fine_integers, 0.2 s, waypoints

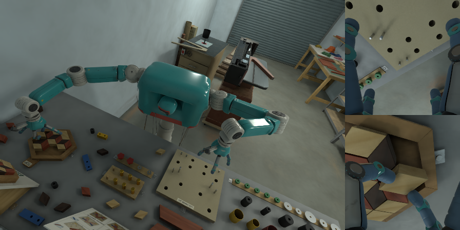R 468 -617 53, 0 0 -100, -93 -38 0, 27, tips 0 -21 112, 95 0 109, 0 19 111, -98 0 106. L 389 308 238, 0 0 -100, 0 -100 0, 126, tips 0 73 123, 73 0 123, 0 -73 123, -73 0 123. Base. Camera 923 103 893, -75 -6 -66, -25 95 19
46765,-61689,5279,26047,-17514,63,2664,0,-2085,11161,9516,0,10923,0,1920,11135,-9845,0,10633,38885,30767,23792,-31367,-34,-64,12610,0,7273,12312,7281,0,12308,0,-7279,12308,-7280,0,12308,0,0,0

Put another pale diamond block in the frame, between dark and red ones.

46721,-61352,4839,26046,-17505,56,1221,0,-886,10363,9524,0,10913,0,117,9935,-9837,0,10642,38877,30776,23792,-31368,-34,-62,12610,0,7274,12311,7282,0,12307,0,-7281,12308,-7281,0,12308,0,-3,3
